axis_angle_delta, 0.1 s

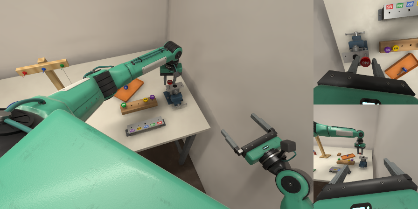R 505 -70 341, 60 78 -16, 79 -57 23, 110. L 716 302 165, 0 0 -100, -53 85 0, 39. Camera 118 38 853, 50 29 -81, 50 -86 0

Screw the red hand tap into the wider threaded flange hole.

right position: 0.0 0.0 0.0
left position: 0.0 0.0 -0.1; rotation: 0.00 0.00 1.00 27.5
